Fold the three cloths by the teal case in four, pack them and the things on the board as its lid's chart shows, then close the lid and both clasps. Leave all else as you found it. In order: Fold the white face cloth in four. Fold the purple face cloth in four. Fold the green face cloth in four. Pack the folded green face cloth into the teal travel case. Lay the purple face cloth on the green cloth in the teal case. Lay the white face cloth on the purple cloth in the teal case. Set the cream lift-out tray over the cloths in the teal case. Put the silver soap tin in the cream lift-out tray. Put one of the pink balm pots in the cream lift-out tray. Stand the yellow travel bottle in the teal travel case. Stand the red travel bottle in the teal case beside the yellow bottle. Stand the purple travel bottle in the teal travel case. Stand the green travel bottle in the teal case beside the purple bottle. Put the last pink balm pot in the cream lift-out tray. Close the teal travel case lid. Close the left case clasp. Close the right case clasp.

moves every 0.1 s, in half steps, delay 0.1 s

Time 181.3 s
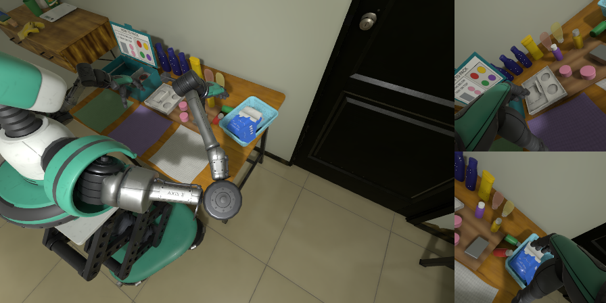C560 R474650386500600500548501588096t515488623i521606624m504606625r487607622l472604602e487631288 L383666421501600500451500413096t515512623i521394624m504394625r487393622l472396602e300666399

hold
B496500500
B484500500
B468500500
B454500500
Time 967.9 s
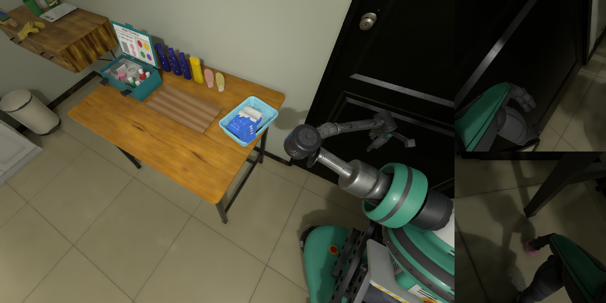C560 R732868248462592503592538498096t515488623i524606624m506606625r490540566l478539559e699738226 L648709368489599489417484447029t515476624i524431626m507432625r490460566l479461560e551649340

R481502498
R481502498
R479502498
R477502497t500496499m500500501
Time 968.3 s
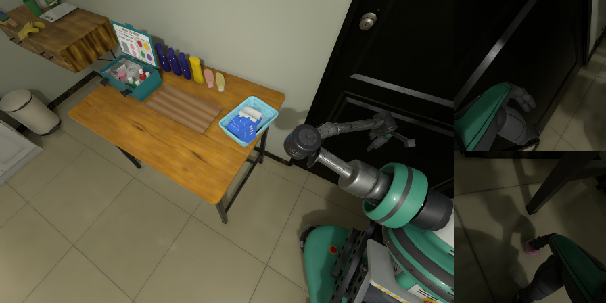C560 R730868248462592503592538498096t516492624i524606624m507605625r490540566l478539559e697737226 L648709368489599489417484447029t515476624i524431626m507432625r490460566l479461560e551649340

R476502496t499492498
R478504495t498489496
Rt498485495
Rt497482494m500501500
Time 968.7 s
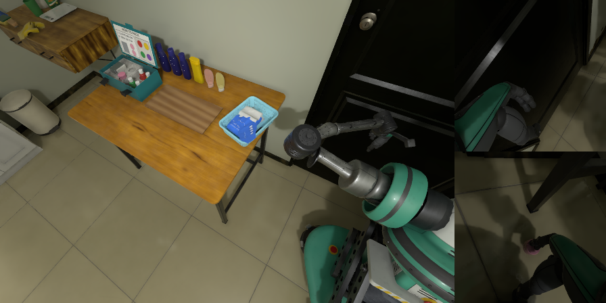C560 R728868248462592504593538498091t518500626i524606624m507606626r490540566l478539559e695737226 L648709368489599489417484447029t515476624i524431626m507432625r490460566l479461560e551649340

Rt496479493
Rt495477492
R486502496t495475491
R488498497t495474489m499501499
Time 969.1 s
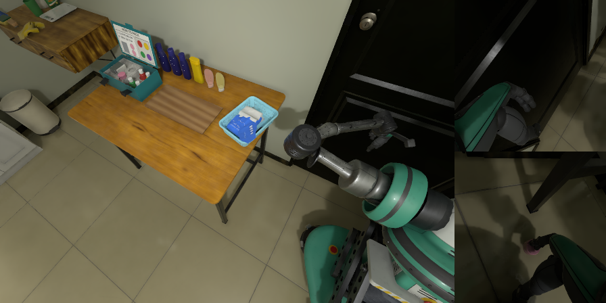C560 R728868248462592504592538498092t517498626i524606624m507606626r490540566l478539559e696737226 L648709368489599489417484447029t515476624i524431626m507432625r490460566l479461560e551649340

R497494497t495472489
R508490497t494470487
R517490496t494470486
R520496498t493472486m501500500
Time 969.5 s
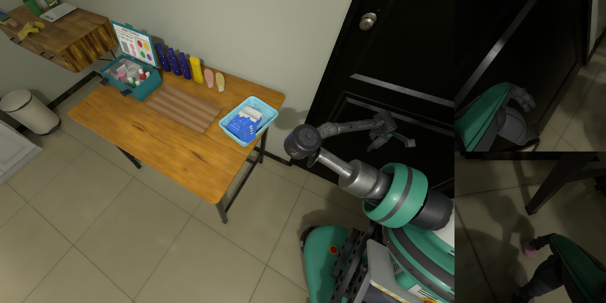C560 R730867248462593504593538498096t517491624i524606624m506606625r490540566l478539559e696737225 L648709368489599489417484447029t515476624i524431626m507432625r490460566l479461560e550649340

R517498496
hold
Rt494488493
R494500498t495492495
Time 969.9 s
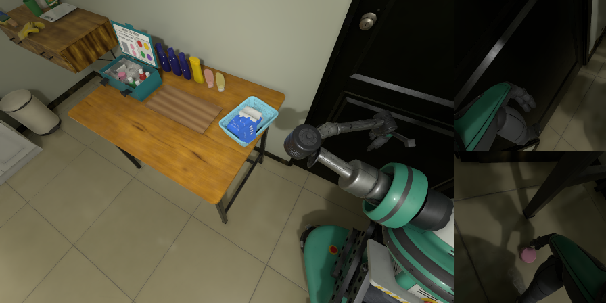C560 R734866248462592504592538498096t515476618i524606624m507606625r490540566l478539559e699737224 L648709368489599489417484447029t515476624i524431626m507432625r490460566l479461560e550649340

Rt496495497
Rt499505502
Rt501516506
Rt501516505
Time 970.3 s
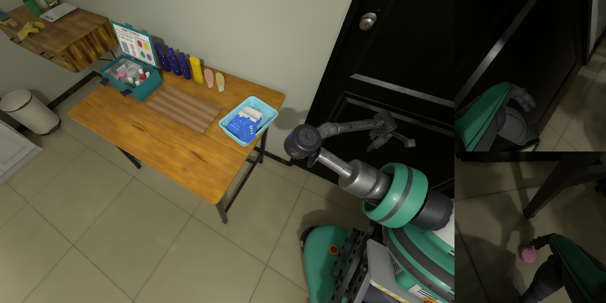C560 R733866248461592503592539498096t514478619i524606624m507606625r490540566l478539559e699737224 L648709368489599489417484447029t515476624i524431626m507432625r490460566l479461560e551649340

Rt502522506
Rt502516504
Rt501508502
Rt501503501
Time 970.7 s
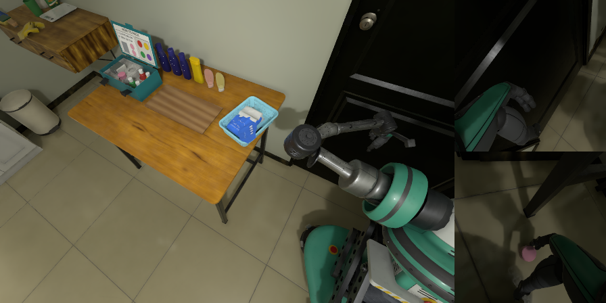C560 R733867248461592503592539498090t516501626i524606624m507606625r490540566l478539559e699737224 L648709368489599489417484447029t515476624i524431626m507432625r490460566l479461560e551649340

Rt500501500
hold
Rt500502500
Rt500500501
Rt500499500
Rt499495499
Rt497483495
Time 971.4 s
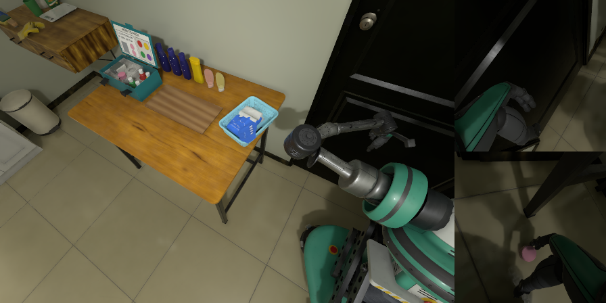C560 R733866248461592503592539498089t516503627i524606624m507606625r490540566l478539559e699737224 L648709368489599489417484447029t515476624i524431626m507432625r490460566l479461560e550649340

Rt498488497
Rt500495499
Rt502506502
Rt502514503
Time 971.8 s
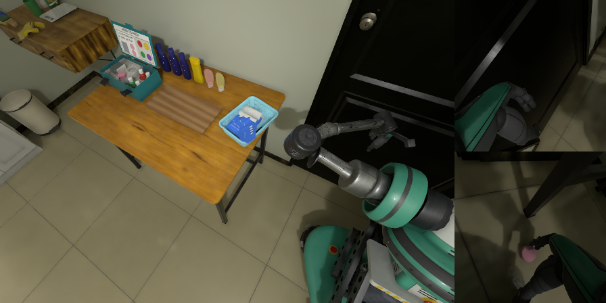C560 R733866248461592503592539498096t515491624i524606624m507606625r490540566l478539559e699737224 L648709368489599489417484447029t515476624i524431626m507432625r490460566l479461560e550649340

Rt502513502
hold
Rt500502501
Rt499497500
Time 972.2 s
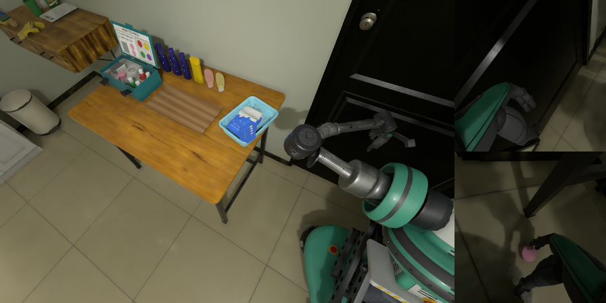C560 R733866248461592503592539498086t517505627i524606624m507606625r490540566l478539559e699737224 L648709368489599489417484447029t515476624i524431626m507432625r490460566l479461560e551649340

Rt500498500
Rt501507500
Rt502514499
Rt501509499
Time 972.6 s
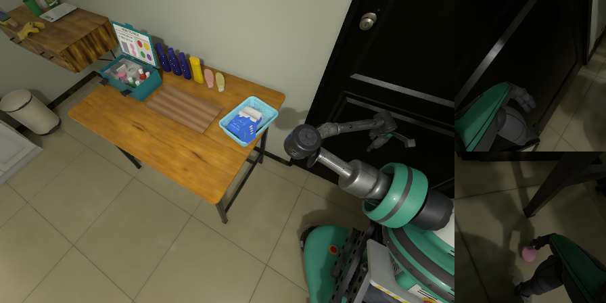C560 R733866248461592503592539498084t517507627i524606624m507606625r490540566l478539559e699737224 L648709368489599489417484447029t515476624i524431626m507432625r490460566l479461560e551649340

Rt500500497
Rt501511498
Rt502514499
hold
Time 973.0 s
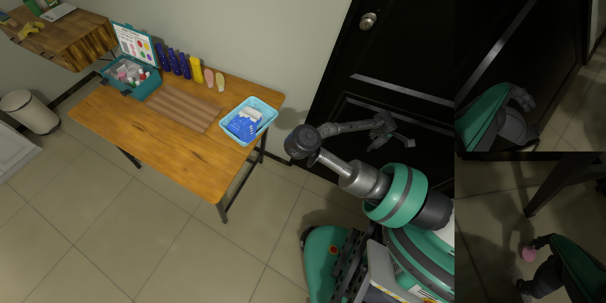C560 R733867248461592503592539498073t518519625i524606624m507606625r490540566l478539559e699737224 L648709368489599489417484447029t515476624i524431626m507432625r490460566l479461560e551649340

hold
hold
hold
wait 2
R499500497495492502500
